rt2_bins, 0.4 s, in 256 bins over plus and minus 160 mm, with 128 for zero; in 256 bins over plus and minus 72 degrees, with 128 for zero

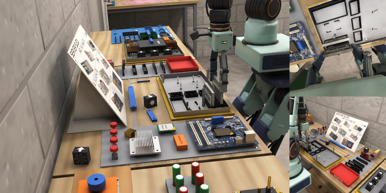R 302 289 86, 0 0 -100, 0 -100 0, 99. Base. Camera 638 1328 511, -7 -91 -40, -99 10 -6

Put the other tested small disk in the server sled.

0 128 128 120 128 128 128 87 128 128 128
